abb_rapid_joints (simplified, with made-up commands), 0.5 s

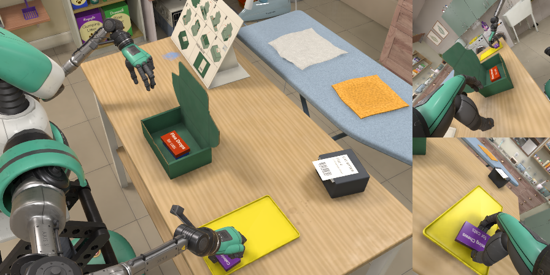R joints 47 107 -65 122 71 -27 26, 409 -418 18, 0 1 -100, 100 9 0, 47, tips 15 14 124, 24 76 126, 6 77 125, -10 40 66, -22 39 59. L joints 27 44 5 109 94 -94 -46, 448 238 137, 7 -25 -97, -27 93 -26, 73, tips 15 -3 124, 24 -91 126, 6 -91 125, -10 -40 66, -22 -39 60. Torso joints 233. Base. Camera 131 -896 1026, 31 63 -71, 88 -47 -3
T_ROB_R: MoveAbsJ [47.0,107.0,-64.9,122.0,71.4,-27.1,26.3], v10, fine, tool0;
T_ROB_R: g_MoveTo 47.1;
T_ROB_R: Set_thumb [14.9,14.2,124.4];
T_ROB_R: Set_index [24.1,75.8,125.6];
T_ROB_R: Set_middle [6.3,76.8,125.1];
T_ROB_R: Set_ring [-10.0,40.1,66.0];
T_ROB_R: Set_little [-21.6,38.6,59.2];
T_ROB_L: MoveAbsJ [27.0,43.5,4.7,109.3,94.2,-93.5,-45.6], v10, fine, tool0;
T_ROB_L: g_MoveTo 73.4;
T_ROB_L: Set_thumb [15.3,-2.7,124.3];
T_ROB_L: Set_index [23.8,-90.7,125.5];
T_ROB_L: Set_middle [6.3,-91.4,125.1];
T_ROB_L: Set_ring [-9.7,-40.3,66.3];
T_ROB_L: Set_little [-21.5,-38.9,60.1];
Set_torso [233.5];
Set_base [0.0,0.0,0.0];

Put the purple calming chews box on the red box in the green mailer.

T_ROB_R: MoveAbsJ [49.1,110.3,-59.7,125.7,78.0,-32.5,24.2], v100, fine, tool0;
T_ROB_R: g_MoveTo 30.5;
T_ROB_R: Set_thumb [15.8,28.5,122.4];
T_ROB_R: Set_index [22.7,68.8,124.2];
T_ROB_R: Set_middle [6.3,69.6,123.9];
T_ROB_R: Set_ring [-9.9,40.1,61.5];
T_ROB_R: Set_little [-20.6,39.6,56.2];
T_ROB_L: g_MoveTo 73.7;
T_ROB_L: Set_thumb [15.4,-2.6,124.3];
T_ROB_L: Set_index [23.9,-90.7,125.5];
T_ROB_L: Set_middle [6.3,-91.9,125.1];
T_ROB_L: Set_ring [-10.5,-40.4,66.3];
T_ROB_L: Set_little [-21.2,-39.0,60.4];
